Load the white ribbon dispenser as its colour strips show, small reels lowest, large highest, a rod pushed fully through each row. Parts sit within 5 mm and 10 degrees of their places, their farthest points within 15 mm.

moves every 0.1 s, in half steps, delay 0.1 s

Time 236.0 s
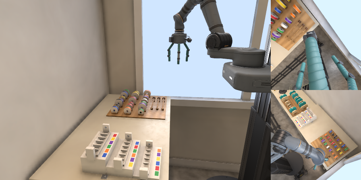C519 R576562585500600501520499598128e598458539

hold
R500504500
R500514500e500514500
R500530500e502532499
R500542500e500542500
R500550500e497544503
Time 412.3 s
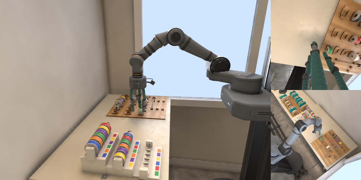C519 R503617518500600500425500566057e553514514

B500454500
B500465500
B500478500
B500491500
R498500494502500499500
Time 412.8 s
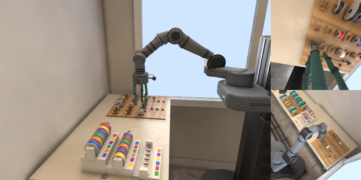C519 R506617535500600499425500566057e556514531

R498500496
hold
hold
hold
hold
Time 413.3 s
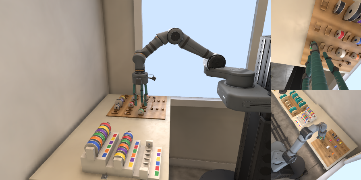C519 R506617534500600500425500566057e556514530

hold
hold
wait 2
R500524500
R500548500
R503550501
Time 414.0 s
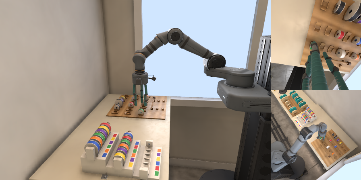C519 R506621534500600500425500566057e554517530

R501540502
R500528500
R500518500
R500510500
hold
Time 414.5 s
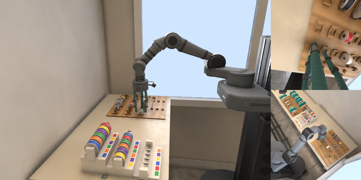C519 R506629534500600500425500566057e553520531

hold
R500498500500500500484
R500500500
hold
hold
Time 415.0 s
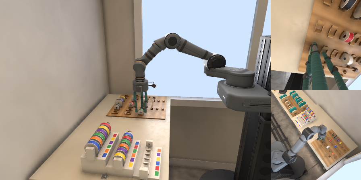C519 R506630534500600500425500566046e552521531

hold
hold
R500500500500500500494
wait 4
R500480500
R499458498
R500444489
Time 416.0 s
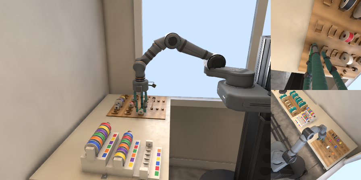C519 R506627534500600500425500566045e554518531

R502444473
R501456441500500500500
R501470410503500501500
R500484393503500501500
R500492389501500502500
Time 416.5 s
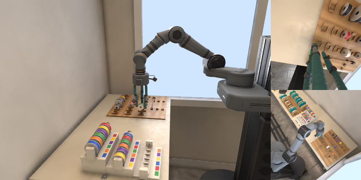C519 R506615519499600501425499566045e556511519

R501496391500500504500
R501496391
R503498390499500503500
R500498389500500504500e504510437
R500498389500500504500
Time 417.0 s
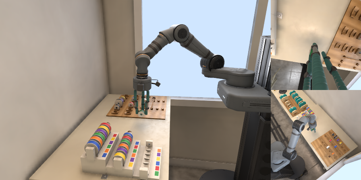C519 R506614489496600501425496566045e557510501

R503496390500500504500
R500498389500500504500
R500498389500498504500
R501498391500500504500
R501496391501500506500
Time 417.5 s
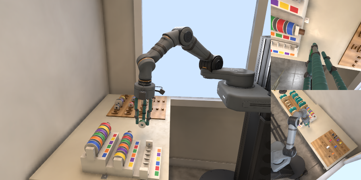C519 R505613458492600502425493566045e556514482

R501498391
R500498389500500504500
R498500390500500504500
R499500392500500504500
R500502398500500504500
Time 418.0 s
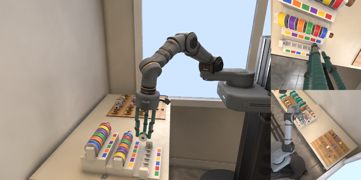C519 R505613431489599503426490566045e556519464

R500504404500498504500
R500508419
R501510436499500503500
R500508459
R500504474
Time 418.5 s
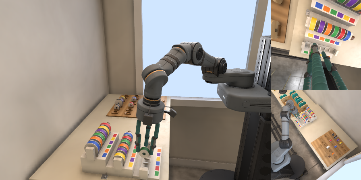C519 R505615406487599503426488566045e556529444

R499502487
hold
hold
R500500500
hold
hold
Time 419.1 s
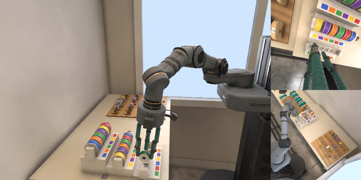C519 R505615404486599502426488566045e556530442

R499516498
R499532498
R499538498
R500534500
R498526501
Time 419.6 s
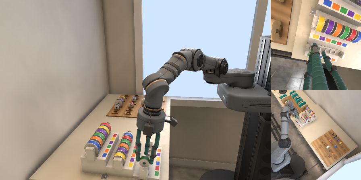C519 R505622403487599503426488566045e555534441

R498520501
R500514500e500514504
R500510500
R500510500
R500512500
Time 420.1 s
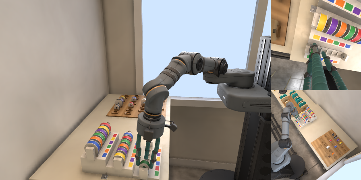C519 R505626403487599502426488566045e555537442

R499512498
R500510500
R500506500
hold
hold
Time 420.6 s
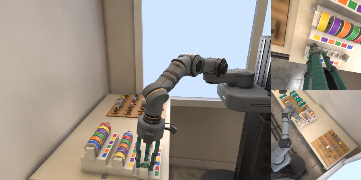C519 R505629403486599502426488566045e555539441

hold
R500500500500500500510
hold
hold
hold
R502488499
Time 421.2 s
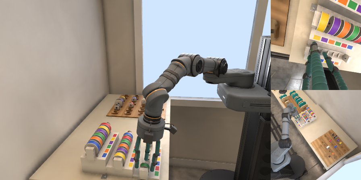C519 R505629403486599502426488566055e555539441

R504468500
R504448505
R502438514
R496444537
R492458569
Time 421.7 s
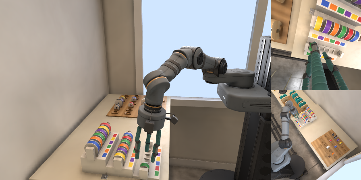C519 R505616407486599502426488566055e556529446

R489474596
R489486607
R489496607
R491500606
R489502607
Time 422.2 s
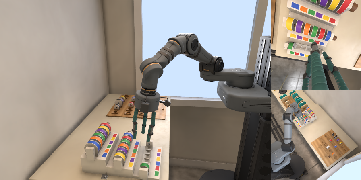C519 R503612435486599502426488566055e556518467

R489502607
R489502607e499486574
R489502607e502488575
R487502608e500488572
R489502607
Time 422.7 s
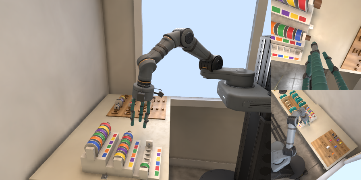C519 R500613464486599502426488566055e556513488

R489502607
R489502607
R488502610
R489502607
R489502607
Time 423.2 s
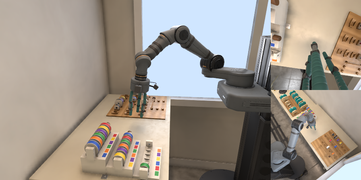C519 R497613494486599502426488566055e556511506

R489502607
R487502608
R487502606
R487502606
R489504607
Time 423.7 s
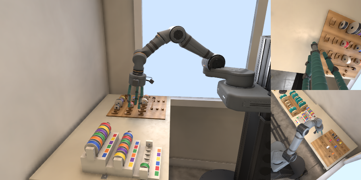C519 R495614523486599503425488566055e556512523

R489504607
R489504607
R488504603e499528559
R489506596
R492510584
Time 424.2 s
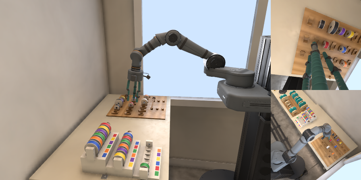C519 R492615552487599503425488566055e555518539

R492512567
R493510549
R494506533
R499504518
R499502507
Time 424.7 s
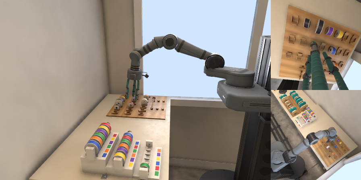C519 R491617564486599503426488566055e553523546

hold
hold
hold
hold
R498524501
R494546502
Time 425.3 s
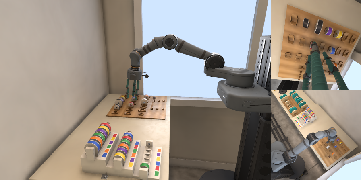C519 R491619564486599503426488566055e553524546

R492550501
R494540501
R496528500
R498518501
hold
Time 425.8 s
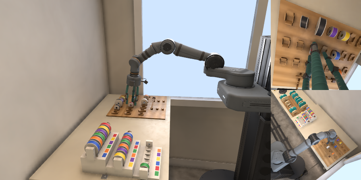C519 R489629565486599503426488566055e550531546

hold
R500500500
R500500500500500500485
hold
R500500500
hold
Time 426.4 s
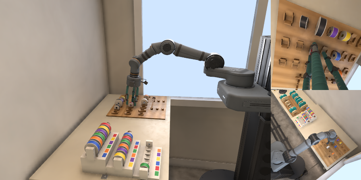C519 R489630565486599503426488566046e550531546

hold
hold
R500500500500500500494
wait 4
R500480500
R500460496
R503456472
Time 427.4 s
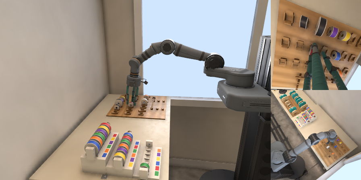C519 R489627565486599503426487566045e551528546

R508466442
R511478415
R513486399
R514492390
R515494389
